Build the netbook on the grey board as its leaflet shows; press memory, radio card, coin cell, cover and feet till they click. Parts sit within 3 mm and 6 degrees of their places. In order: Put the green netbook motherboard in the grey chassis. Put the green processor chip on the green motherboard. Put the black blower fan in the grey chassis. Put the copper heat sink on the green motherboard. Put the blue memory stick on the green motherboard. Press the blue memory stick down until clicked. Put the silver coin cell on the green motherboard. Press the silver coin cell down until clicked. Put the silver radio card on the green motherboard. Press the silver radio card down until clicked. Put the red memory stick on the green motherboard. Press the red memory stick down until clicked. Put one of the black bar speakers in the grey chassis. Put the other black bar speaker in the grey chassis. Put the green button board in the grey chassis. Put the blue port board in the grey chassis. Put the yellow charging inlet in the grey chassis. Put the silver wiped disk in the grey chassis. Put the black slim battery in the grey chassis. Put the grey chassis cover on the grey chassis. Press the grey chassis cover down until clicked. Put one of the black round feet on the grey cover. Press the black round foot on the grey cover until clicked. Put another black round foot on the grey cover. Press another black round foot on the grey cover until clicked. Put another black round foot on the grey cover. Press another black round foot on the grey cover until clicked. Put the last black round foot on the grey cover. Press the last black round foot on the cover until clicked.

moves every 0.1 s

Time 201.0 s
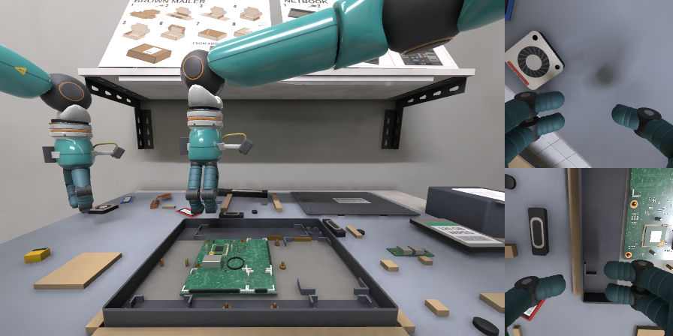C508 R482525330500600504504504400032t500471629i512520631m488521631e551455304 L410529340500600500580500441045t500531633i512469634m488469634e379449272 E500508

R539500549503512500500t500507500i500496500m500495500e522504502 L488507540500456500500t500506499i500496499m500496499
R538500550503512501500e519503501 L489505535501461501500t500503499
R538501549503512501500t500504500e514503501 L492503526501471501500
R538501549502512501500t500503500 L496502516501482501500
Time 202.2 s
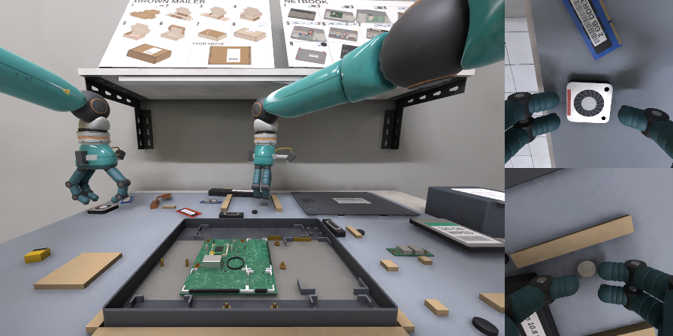C508 R509532364500600500475500403017t500482629i512516630m488516630e553465305 L406531355500600501600500492052t500535632i512466633m488466633e389453284 E500508

Rt500499501 L500505499
L500509499
L500510499
L500508500
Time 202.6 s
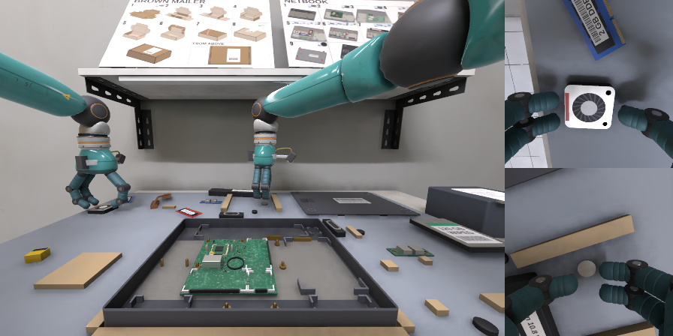C508 R509532364500600500475500403018t500482629i512517630m488516630e553465305 L406535354500600500600500492052t500535632i512466633m488466633e389454284 E500508

L500505500
hold
hold
Lt500495498i500505498m500505498
hold
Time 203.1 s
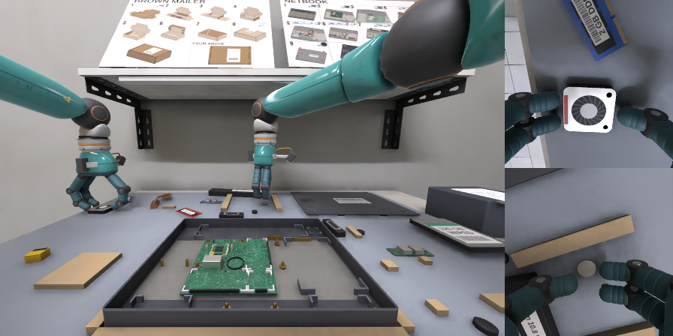C508 R509532364500600500475500403018t500482629i512517630m488516630e553465305 L406535354500600501600500492047t500533631i512468632m488468632e389455284 E500508

Li500505498m500504498
Lt500498499i500503499m500503499
Li500506499m500506499
Lt500495500i500505500
Lt500494500i500505500m500505500
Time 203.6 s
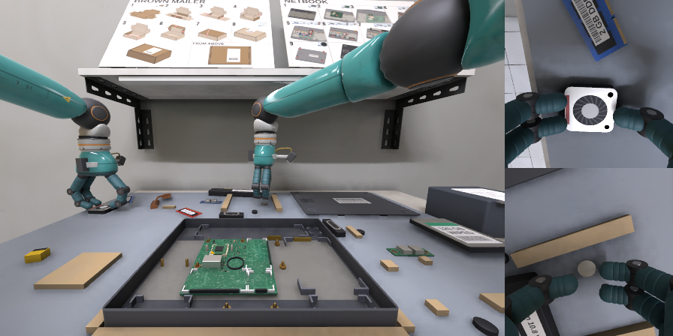C508 R509532364500600500475500403018t500482629i512517630m488516630e553465305 L406535354500600501600500492039t500530630i512474631m488474631e389455284 E500508

Lt500497499i500500499m500501500
Lt500496498i500502499m500502499
L499501500499500500500t500495497i500504498m500504498
L499499500t500494497m500505498
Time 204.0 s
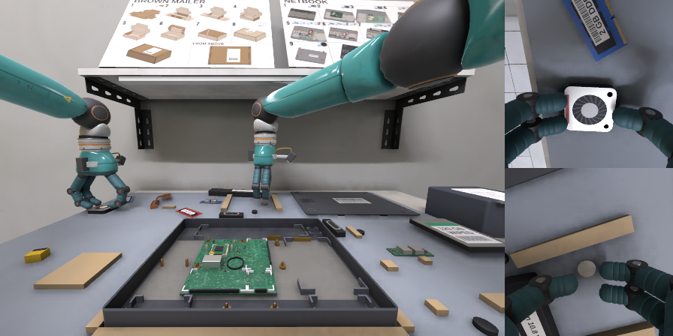C508 R509532364500600500475500403018t500482629i512517630m488516630e553465305 L406535354500600500600500492039t500529630i512473631m488473631e389455284 E500508

L500496500t500493497i500505498
L504489499
L511483497
L515483495
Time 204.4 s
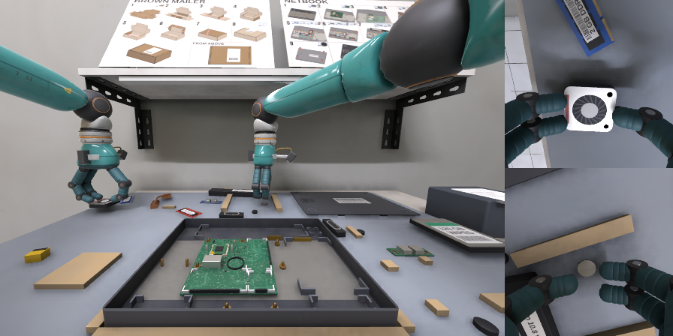C508 R509532364500600500475500403018t500482629i512517630m488516630e553465305 L409530354500600500600500492039t500529630i512473631m488473631e389453283 E500508

L515487495
L510492497
hold
hold
hold
